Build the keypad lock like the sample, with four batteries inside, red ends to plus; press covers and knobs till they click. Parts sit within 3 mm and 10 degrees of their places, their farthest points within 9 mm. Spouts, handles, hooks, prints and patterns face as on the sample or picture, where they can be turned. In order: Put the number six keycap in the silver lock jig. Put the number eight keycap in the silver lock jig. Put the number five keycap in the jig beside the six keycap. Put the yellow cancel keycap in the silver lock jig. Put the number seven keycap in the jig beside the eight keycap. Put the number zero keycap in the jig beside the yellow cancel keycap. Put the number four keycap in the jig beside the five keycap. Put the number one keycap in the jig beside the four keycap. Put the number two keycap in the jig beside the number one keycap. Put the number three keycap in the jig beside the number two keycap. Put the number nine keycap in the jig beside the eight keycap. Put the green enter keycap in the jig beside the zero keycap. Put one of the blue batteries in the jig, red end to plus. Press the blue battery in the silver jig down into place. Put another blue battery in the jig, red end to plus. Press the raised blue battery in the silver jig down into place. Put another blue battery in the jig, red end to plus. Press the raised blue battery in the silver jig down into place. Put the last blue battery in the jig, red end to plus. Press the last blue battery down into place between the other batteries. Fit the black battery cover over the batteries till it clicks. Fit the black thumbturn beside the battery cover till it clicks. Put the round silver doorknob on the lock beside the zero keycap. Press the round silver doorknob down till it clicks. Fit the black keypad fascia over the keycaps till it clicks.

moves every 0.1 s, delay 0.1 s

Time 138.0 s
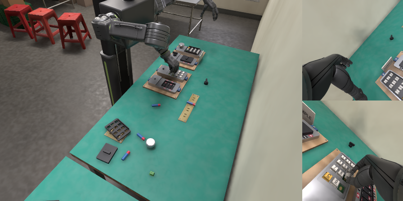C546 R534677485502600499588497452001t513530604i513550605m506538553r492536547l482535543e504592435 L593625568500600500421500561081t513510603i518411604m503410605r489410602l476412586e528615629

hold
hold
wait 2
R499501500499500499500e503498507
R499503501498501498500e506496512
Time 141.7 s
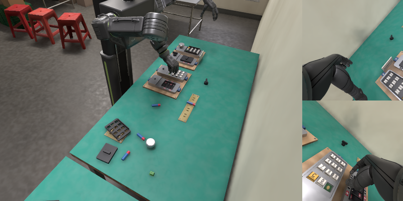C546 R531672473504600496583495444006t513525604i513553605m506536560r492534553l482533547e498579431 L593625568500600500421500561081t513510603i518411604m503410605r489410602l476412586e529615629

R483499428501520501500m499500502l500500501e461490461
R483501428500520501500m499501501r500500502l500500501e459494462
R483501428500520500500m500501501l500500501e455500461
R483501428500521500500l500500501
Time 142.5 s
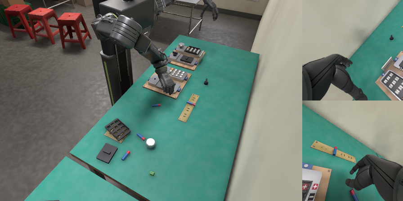C546 R521672428501600497551497414007t513525604i513553605m506537562r492534555l482533550e470578408 L593625568500600500421500561081t513510603i518411604m503410605r489410602l476412586e528615629

R483501428500520500500e448522475
R483502428500520500500e448527477
R482502427500520500500e453530482
R482501427500521500500e460525487
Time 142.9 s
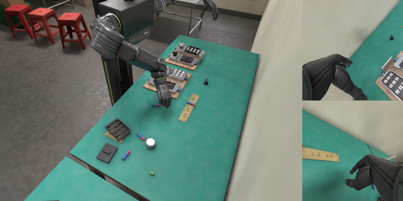C546 R517673406500600498531498405007t513525604i513553605m506537562r492534555l482533550e453585401 L593625568500600500421500561081t513510603i518411604m503410605r489410602l476412586e528615629

R482501427500521500500e467524491
R483501427500521500500e475519494
R483501428500520500500
R484501428500520500500e489517497
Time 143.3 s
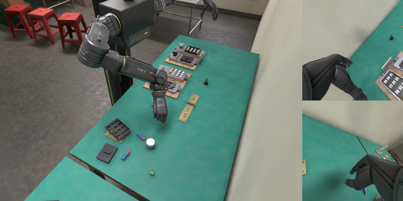C546 R511674382500600499509499400007t513525604i513553605m506537562r492534555l482533550e444591398 L593625568500600500421500561081t513510603i518411604m503410605r489410602l476412586e528615629

R483501428500520500500
R483501428500520499500
R484501428500520499500
R485501428499520499500
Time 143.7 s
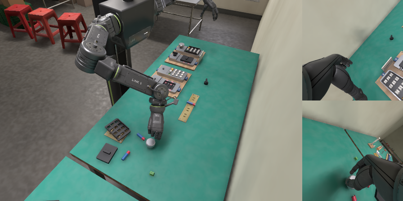C546 R506674360499600500487500401007t513525604i513553605m506537562r492534555l482533550e443596397 L593625568500600500421500561081t513510603i518411604m503410605r489410602l476412586e528615629

R485502429499520499500
R486506433499517500500
R487511440499513500500
R491518459
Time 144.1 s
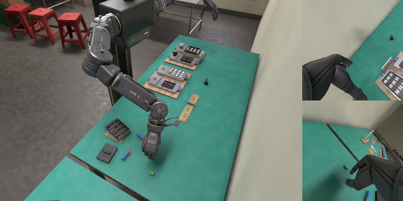C546 R502675340500600501469501405007t513525604i513553605m506537562r492534555l482533550e449600398 L593625568500600500421500561081t513510603i518411604m503410605r489410602l476412586e528615629

R496522478
R499518492499501499500
hold
hold
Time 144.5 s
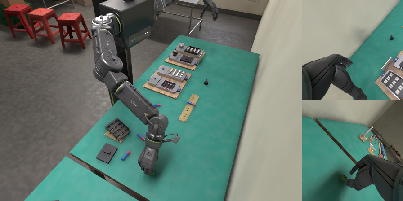C546 R500682329500600501462500407007t513525604i513553605m506537562r492534555l482533550e457609399 L593625567500600500421500561081t513510603i518411604m503410605r489410602l476412586e528615629

hold
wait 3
R500500501
hold
R500500501
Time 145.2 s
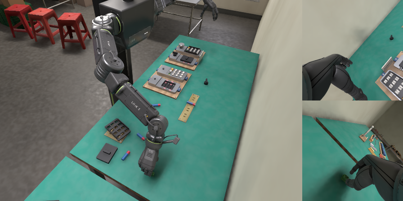C546 R500682329500600500463500407007t513525604i513553605m506537562r492534555l482533550e457609400 L593625568500600500421500561081t513510603i518411604m503410605r489410602l476412586e528615629

R500499501
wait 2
R499504500t500498500i500502500
R500509500
R500512500
R499512500
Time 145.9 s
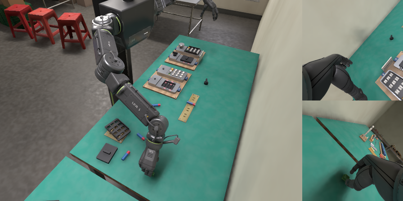C546 R500684329500600500463500407009t513524604i513555605m506537562r492534555l482533550e458611400 L593625568500600500421500561081t513510603i518411604m503410605r489410602l476412586e528615629

R499508500i499500500
hold
hold
hold
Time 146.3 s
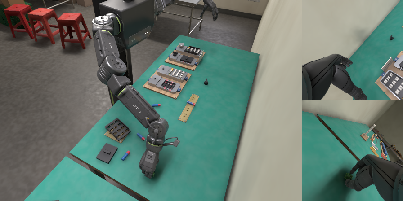C546 R500686329500600500463500407010t513524604i513555605m506537562r492534555l482533550e459612400 L593625568500600500421500561081t513510603i518411604m503410605r489410602l476412586e528615629

hold
R499499501500499500500t500504500i501495500
R499499501500498500500
Rt500504500i501495500
R499498500t500504500i500496500
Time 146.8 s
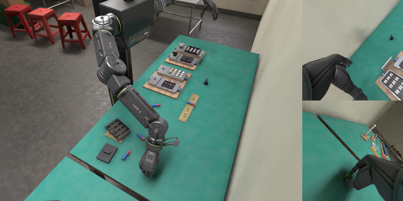C546 R500687329500600500464500407004t513527604i513551605m506537562r492534555l482533550e459612400 L593625568500600500421500561081t513510603i518411604m503410605r489410602l476412586e528615629

R499488500500499500500t500503499i500497499
R500477503500498500500t500507498i501493498m500500498r500500498l500500498
R502469517500495500500t501511496i502489495m500500497l501500498
R504467534500492500500i502489496r500500497l501500498
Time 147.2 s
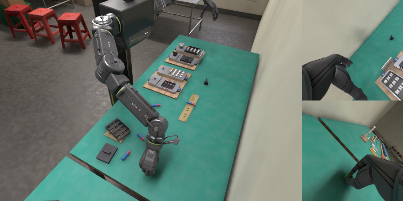C546 R501681330500600500466500406001t513529604i514549605m506537560r492534554l482533549e456608399 L593625567500600500421500561081t513510603i518411604m503410605r489410602l476412586e528615629

R507474552500487500500m500500497l501500498
R510483565500484500500t501511497r500500498e463475496
R511490572500482500500m500500497r500500498l500500498e468481498
R512494575500480500500r500500498l500500498e476487499
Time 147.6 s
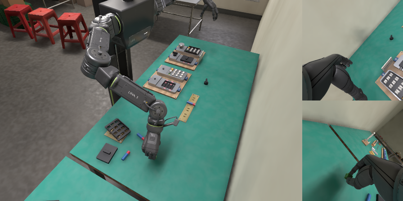C546 R504675348500600499481499402001t513529604i514549605m506537557r492534551l483533547e444600397 L593625568500600500421500561081t513510603i518411604m503410605r489410602l476412586e528615629

R512496576500480500500e481489500
R512497576501480500500m500500498r499500498l500500498
R512497576501480500500
R511498577501480500500
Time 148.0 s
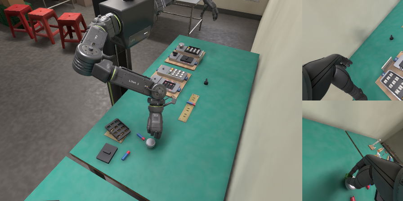C546 R507674368500600498499498400001t513529604i514549605m506537555r492534549l482533545e439597397 L593625568500600500421500561081t513510603i518411604m503410605r489410602l476412586e528615629

R511497576501479500500m500501498r500501499l500501499e503497500
R511497576501479500500e512496501
R512497576500479500500e518496501
R512498576500480500500e524497501
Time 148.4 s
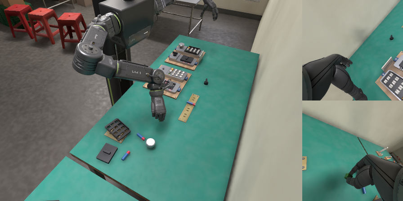C546 R512673395500600498524498403001t513529604i514549605m506538553r492535548l482534544e441596397 L593625568500600500421500561081t513510603i518411604m503410605r489410602l476412586e528615629

R511498576501480500500r500501499l500501499e528499502
R511498576501480500500e537498505
R511498576501480500500e545492508
R512498576500479500500e555484513
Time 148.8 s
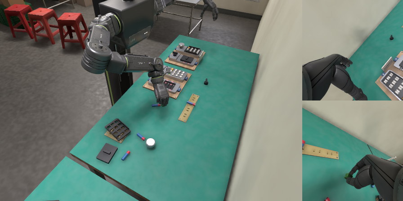C546 R516672418501600498544498410001t513530604i514549605m506538553r492535547l482535543e451595398 L593625568500600500421500561081t513510603i518411604m503410605r489410602l476412586e528615629

R511497576500479500500e562479520
R511497576500479500500e567478528
R511497576501480500500e569477536
R511497576501480500500e570473545
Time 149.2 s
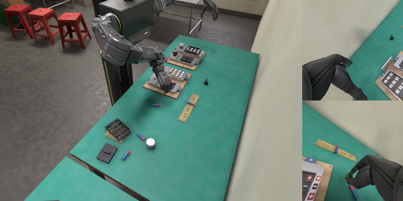C546 R520671442501600498563497422001t513530604i514549605m506538553r492535547l482535543e472588406 L594625568500600500421500561081t513510603i518411604m503410605r489410602l476412586e528615629

R511497575501480500500e568471554
R510498574500480500500e562479557
R510498574500480500500e555485558
R510499573500481500500e547494556
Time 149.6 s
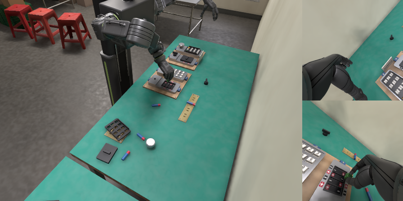C546 R524671463502600498577497436001t513530604i514549605m506538553r492535547l482535543e488582418 L594625568500600500421500561081t513510603i518411604m503410605r489410602l476412586e528615629

R509502571501483500500e540507549
R508508564501487500500e535516545
R506516545501492499500e527521535
R503521525e518522522
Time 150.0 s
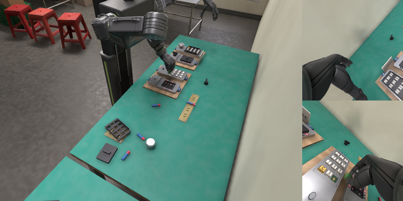C546 R527673486502600498587497451001t513530604i514549605m506538553r492535547l482535543e505584438 L594625568500600500421500561081t513510603i518411604m503410605r489410602l476412586e529615629

R500518510501498499500
hold
hold
hold
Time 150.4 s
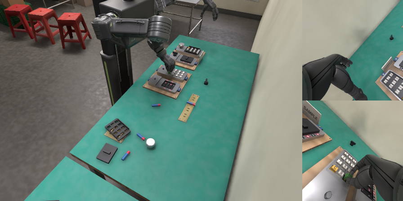C546 R528677489502600499588497452001t513530604i514549605m506538553r492535547l482535543e507588441 L593625568500600500421500561081t513510603i518411604m503410605r489410602l476412586e529615629

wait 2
Rt502510496r500501499
R498500499
hold
R498500499
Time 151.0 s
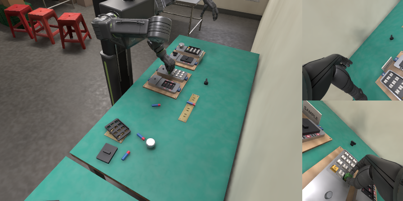C546 R528677489503600499588497452001t513529604i514549605m506538553r492536547l482535543e507588440 L593625568500600500421500561081t513510603i518411604m503410605r489410602l476412586e529615629

hold
hold
R499501500500501500500
R499502500
R499504500499502501500
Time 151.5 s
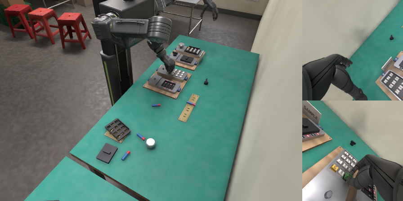C546 R528678488502600499588497452001t513529604i514549605m506538553r492536547l482535542e507589440 L593625568500600500421500561081t513510603i518411604m503410605r489410602l476412586e529615629

R499506499
R499506499
R499506500500500500500
R498504500
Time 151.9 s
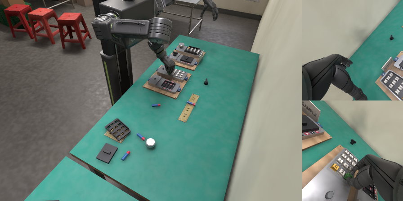C546 R528680488502600498587498451001t513529604i514549605m506538553r492536547l482535542e507590441 L594625568500600500421500561081t513510603i518411604m503410605r489410602l476412586e529615629

hold
hold
hold
R499500500t501508498i501492497
Rt500503499i500497499
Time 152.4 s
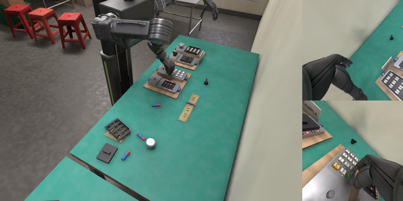C546 R528680488502600498587498451001t513529604i514549605m506538553r492536547l482535542e508591441 L593625568500600500421500561081t513510603i518411604m503410605r489410602l476412586e529615629

Rt500499500i500501500
Rt500499500i500501500
Rt500498500i500502500
R499499500
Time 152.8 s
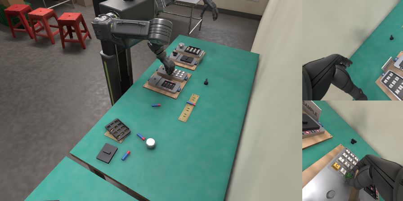C546 R528680488502600498587498451004t513528604i514551605m506538553r492536547l482535542e508591441 L593625568500600500421500561081t513510603i518411604m503410605r489410602l476412586e529615629

R499497500
R499495500i500501500m500499503r500499503l500499503e500494502
R499490500t500499500i500502500e499488502
R499484500i499502500m500499506r500498506l501498505
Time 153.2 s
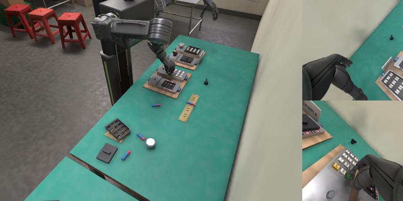C546 R528679488502600498587498451005t513526604i514552605m506537555r492535548l481534544e508590441 L594625568500600500421500561081t513510603i518411604m503410605r489410602l476412586e528615629

R498476500m500500504r500499503l500500503
R498469499t500499500l500500502
R498467499m500500502r500500502l500500501
R499469500l500500501e490476495
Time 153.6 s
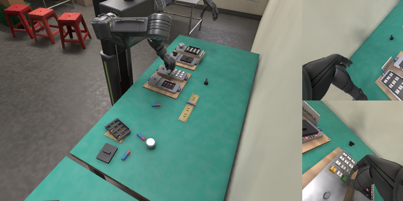C546 R528672488502600498587498451007t513525604i513554605m506537559r492534552l482534548e505583440 L594625568500600500421500561081t513510603i518411604m503410605r489410602l476412586e528615629

R499478500m499500502l500500501
Rm499500502r500500502
Rl501499502
Rm500500501l501499501
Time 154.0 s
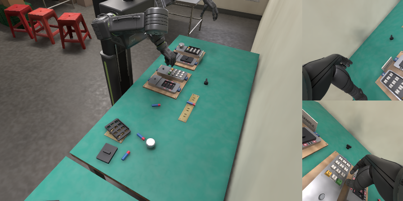C546 R528665488502600498587498451007t513525604i513554605m505536561r492534555l482533549e503579439 L593625568500600500421500561081t513510603i518411604m503410605r489410602l476412586e529615629

hold
hold
B496502495
B485507481
B471513463
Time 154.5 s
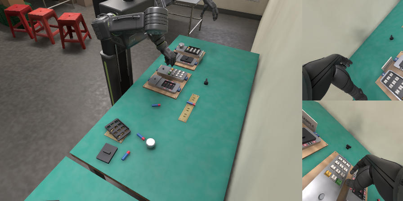C546 R527666488501600498587498450007t513525604i513554605m505536562r492534555l482533550e500579441 L594625567500600500422500562081t513510603i518411604m503410605r489410602l476412586e529615630

B463517453
B464516455
B474511469
B489505487
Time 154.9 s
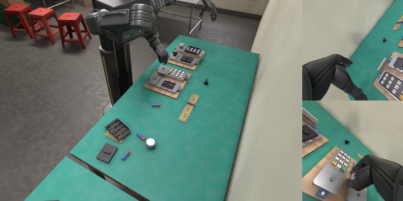C546 R513665496502600497580497440007t513525604i513554605m505536562r492534555l482533550e482579450 L589624566500600499430501572081t513510603i518411604m503410605r489410602l476412586e535615634

hold
hold
hold
hold
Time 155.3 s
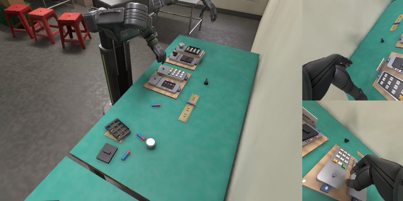C546 R514666495501600498579498439007t513525604i513554605m505536562r492534555l482533550e482579450 L591625563500600500431499572081t513510603i518411604m503410605r489410602l476412586e535615634

hold
hold
hold
R499489498t500497500i500502500
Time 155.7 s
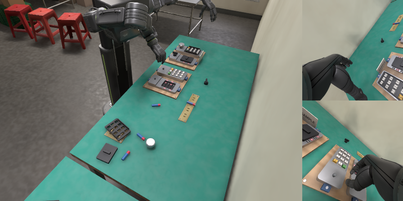C546 R513665495501600498579498439007t513525604i513554605m505536562r492534555l482533550e482579450 L590625564500600500431500572081t513510603i518411604m503410605r489410602l476412586e535615634

R497478496500501500500t500492500i500508500e489481497
R492477479500505500500t500487500i500513500e479466496
R487483460500509500500t500484500i500516500e470458494
R483493442500515500500t500486500i500513500e464465485
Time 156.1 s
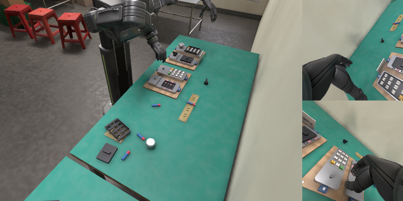C546 R513660492501600498577498437022t513515604i513564605m505537562r492534555l482533550e477570448 L590625564500600500431500572081t513510603i518411604m503410605r489410602l476412586e535615634

R481500433500519500500e462480475
R479505428500521500500e460493469
R479507427500522500500e459500467
R478508427500522500500e458503469
